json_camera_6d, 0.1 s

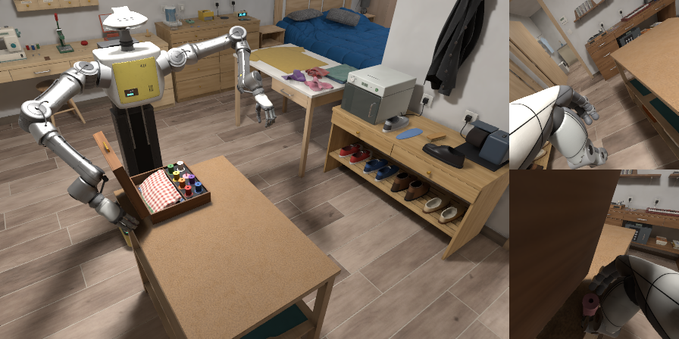R -518 213 1407, 33 49 80, 71 43 -56, 46, tips 14 20 134, 25 81 136, 7 82 135, -11 82 131. L 47 -253 1801, -2 87 50, -65 -39 65, 50, tips 13 -18 134, 25 -83 136, 7 -83 135, -11 -84 131. Base. Camera 1054, 2 -81 -59
{"right": {"position": [-0.518, 0.213, 1.407], "rotation": [0.623, -0.755, 0.206, 0.708, 0.431, -0.560], "gripper": 0.046, "thumb": [0.014, 0.020, 0.134], "index": [0.025, 0.081, 0.136], "middle": [0.007, 0.082, 0.135], "ring": [-0.011, 0.082, 0.131]}, "left": {"position": [0.047, -0.253, 1.801], "rotation": [-0.762, 0.308, -0.569, -0.647, -0.393, 0.653], "gripper": 0.050, "thumb": [0.013, -0.018, 0.134], "index": [0.025, -0.083, 0.136], "middle": [0.007, -0.083, 0.135], "ring": [-0.011, -0.084, 0.131]}, "base": [0.000, 0.000, 0.000]}

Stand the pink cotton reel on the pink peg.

{"right": {"position": [-0.518, 0.213, 1.407], "rotation": [0.623, -0.755, 0.206, 0.707, 0.431, -0.560], "gripper": 0.043, "thumb": [0.014, 0.022, 0.134], "index": [0.025, 0.078, 0.136], "middle": [0.007, 0.080, 0.135], "ring": [-0.011, 0.081, 0.131]}, "left": {"position": [0.047, -0.252, 1.801], "rotation": [-0.762, 0.310, -0.568, -0.647, -0.393, 0.654], "gripper": 0.050, "thumb": [0.013, -0.018, 0.134], "index": [0.025, -0.083, 0.135], "middle": [0.007, -0.084, 0.136], "ring": [-0.011, -0.084, 0.131]}, "base": [0.000, 0.000, 0.000]}
